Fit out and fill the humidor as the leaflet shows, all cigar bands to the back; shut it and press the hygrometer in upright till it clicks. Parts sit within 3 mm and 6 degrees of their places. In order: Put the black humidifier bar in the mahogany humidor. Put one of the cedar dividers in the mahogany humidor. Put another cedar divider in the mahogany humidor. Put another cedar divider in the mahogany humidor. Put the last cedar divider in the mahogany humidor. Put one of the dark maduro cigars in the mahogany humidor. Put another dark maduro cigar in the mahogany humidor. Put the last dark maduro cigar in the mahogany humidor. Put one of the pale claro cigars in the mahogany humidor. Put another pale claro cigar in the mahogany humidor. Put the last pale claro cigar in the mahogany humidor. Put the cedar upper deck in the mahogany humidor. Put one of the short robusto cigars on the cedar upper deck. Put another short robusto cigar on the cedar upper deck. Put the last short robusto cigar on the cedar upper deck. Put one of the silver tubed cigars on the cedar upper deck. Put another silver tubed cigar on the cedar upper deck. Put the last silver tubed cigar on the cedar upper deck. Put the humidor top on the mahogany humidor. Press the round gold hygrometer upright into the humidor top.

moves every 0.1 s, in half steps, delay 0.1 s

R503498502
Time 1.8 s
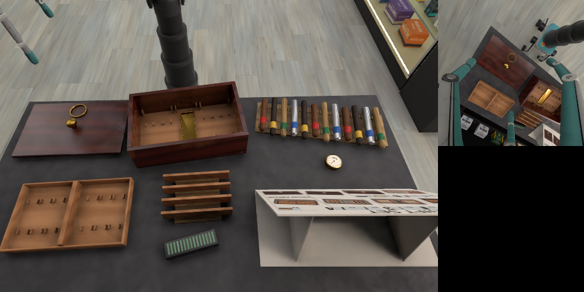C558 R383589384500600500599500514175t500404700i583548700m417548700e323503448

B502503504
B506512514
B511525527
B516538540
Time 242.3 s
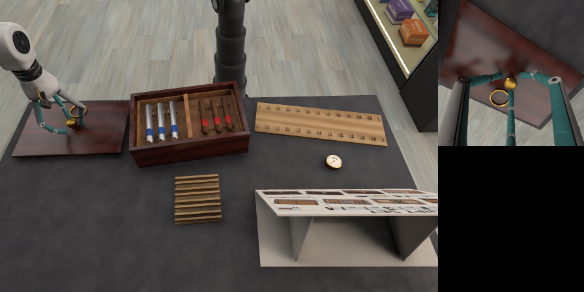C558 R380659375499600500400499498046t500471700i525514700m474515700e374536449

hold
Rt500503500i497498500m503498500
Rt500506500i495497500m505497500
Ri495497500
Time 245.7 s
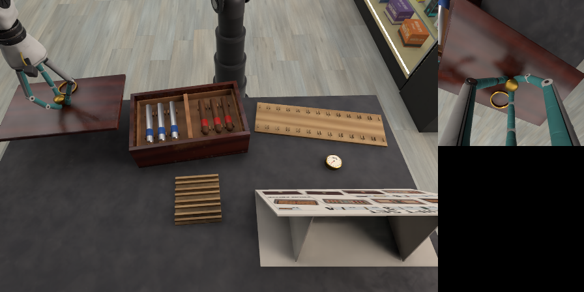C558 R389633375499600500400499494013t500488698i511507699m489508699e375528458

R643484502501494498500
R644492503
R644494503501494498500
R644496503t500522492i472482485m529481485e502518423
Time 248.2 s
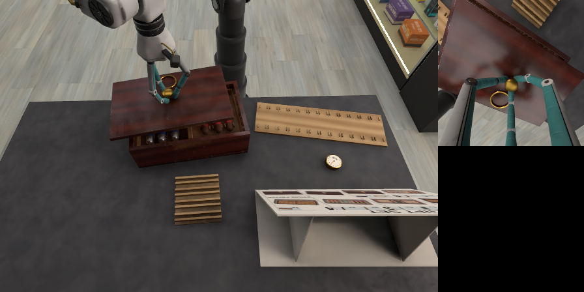C558 R461631376500600500401500486013t500488698i511506699m489507699e383542414

R538498490508502510500
R550500484508502513500
R553506483508502513500
R545510485
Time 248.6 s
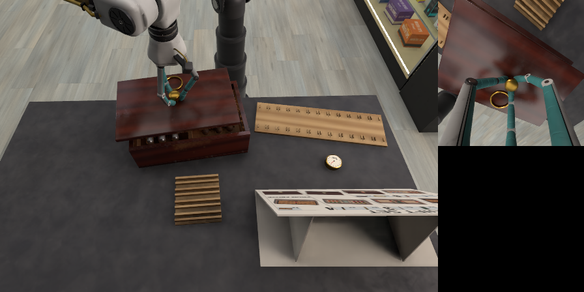C558 R466632374494600504401495486013t500488698i511507699m489507699e387548405

R532510488t500521492m529480484
R523508492
R517504493
R513502495498500499500
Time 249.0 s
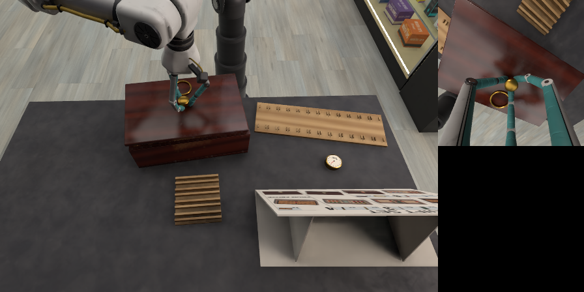C558 R472634372492599506401492487013t500487698i511506699m488507699e394554396

R508504499495500497500
R501506506493500495500
R496508509492500494500
R495508511493500495500
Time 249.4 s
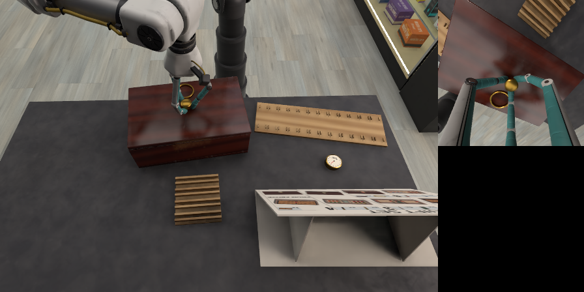C558 R473637371494600503401494487013t500487698i511506699m488507699e394554396

R496506509495500497500
R497504508
hold
hold
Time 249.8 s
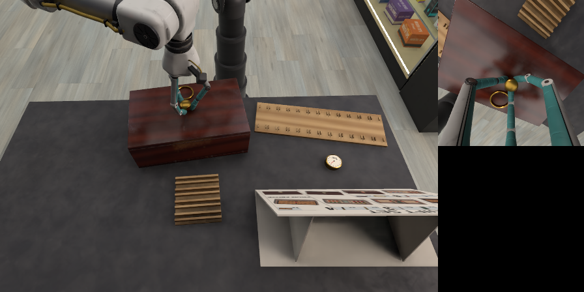C558 R472638371496600500401496487013t500487698i511506699m488507699e392553398

hold
R499500504500500500500t500511497i485490494m516490493
Rt500501500i500500501m500500501
Rt500499500i501500500m499500500
Rt500498500i501501500m499501500
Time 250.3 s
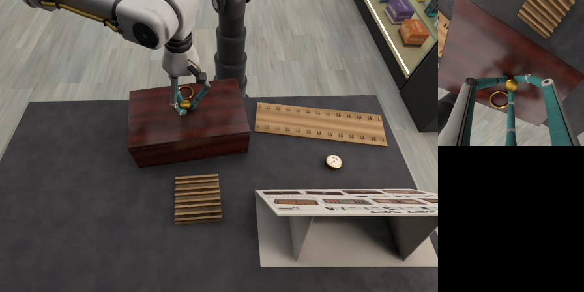C558 R472638371496600500401496487014t500487698i511506699m488507699e392553398

R500502503t500498500i502501500m498501500
Rt500497500i502502500m497502500
Rt500490500i510506500m491505500
Rt500482501i516510500m485509500
Rt500481501i517510500m485509500
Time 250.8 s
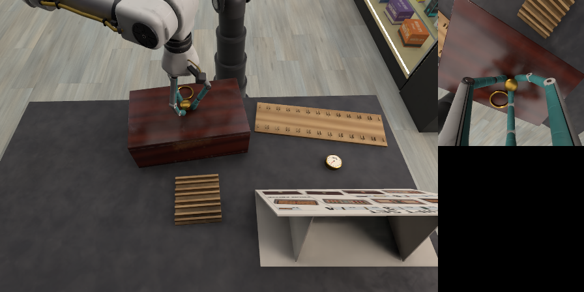C558 R472638372496600500401496487027t500481698i517510698m482510699e392553398

Rt500484502i513507501
Rt500488502i502501501m500500501
Rt500491502i496498501m504498501
Ri494497500
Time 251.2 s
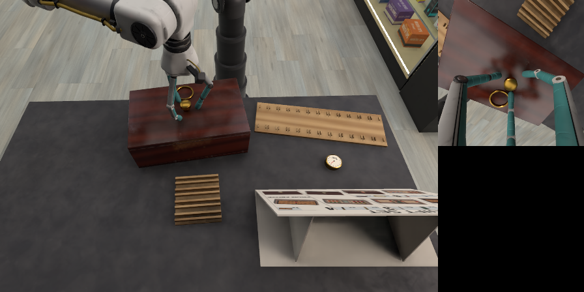C558 R472638372496600500401496487053t500468699i529517700m472516700e392553399

Rt500500502i498499500
Rt500504500i493496498m508495498
Rt500515497i481489494m519488494
Rt500524493i470483489m529483489
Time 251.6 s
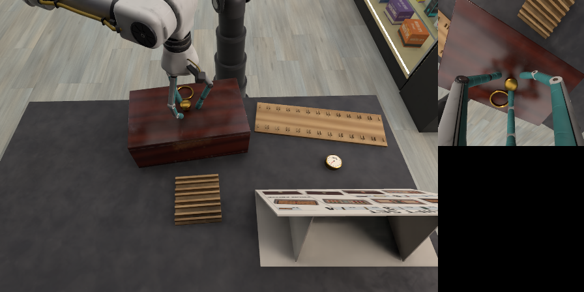C558 R472638372496600500401497487042t500469699i523514699m478513699e392553399

Rt500498501i506503502m492504502
Ri515509505m484510504
Rt500484505i518511505m481512504
Rt500487503m491506501
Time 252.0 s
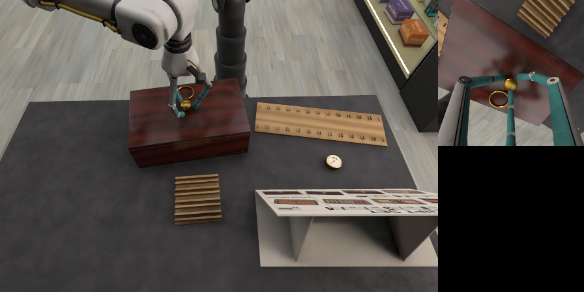C558 R472638372496600500401496487043t500474698i524514699m474515700e392553398

Rt500490503i507504501m500501500
R502500504t500490503m503498500
R502490504
R503474502t500491502i497498500
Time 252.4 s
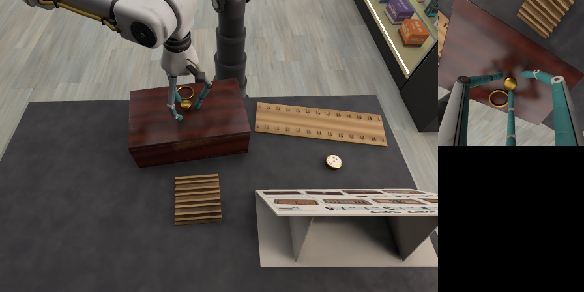C558 R472637372496600500401496487052t500469701i531518700m474515700e391553399

R506444502500502500500i495497499m501499500
R513418499500506500500t500502499i496498499m500500499
R546426490500512500500t500506498m499500500
R585456479500516500500
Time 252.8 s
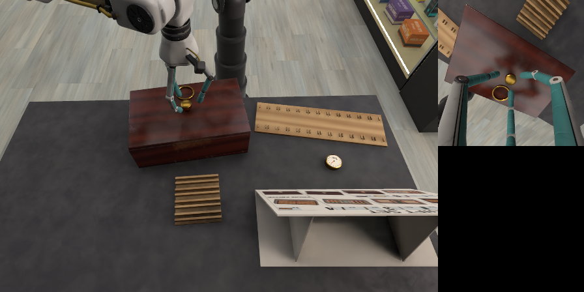C558 R473628371496600500401496489051t500465701i526515699m474515699e391552399

R619490469500520500500
R633506463500520500500i501500500m499501500e606562403
R633514466498520499500e615552412
R632514468498520499500t500499500i501501500
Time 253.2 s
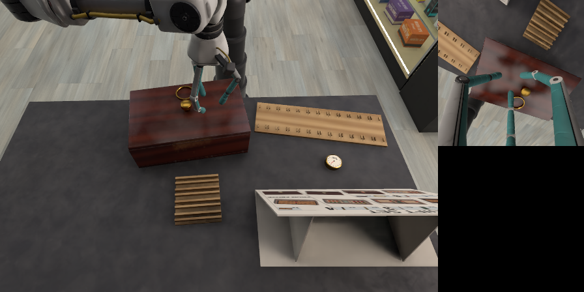C558 R492626366497600501400497500049t500469700i527515699m473515700e405561384

R632516468498520499500
R633516466498518499500i501501500m499500500
R633518466498518499500t500499500
R633516466497518498500
